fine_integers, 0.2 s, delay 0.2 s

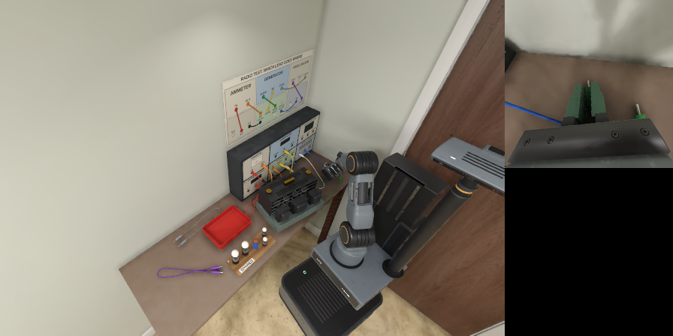R -241 -418 23, -71 -45 -54, -53 85 0, 11. Base. Camera 758 255 1039, -39 -62 -68, -85 52 1
-24145,-41829,2251,5937,-20814,3280,1059,0,0,0

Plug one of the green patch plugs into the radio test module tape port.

-22893,-41295,4272,6468,-21057,3737,49,0,-1,0
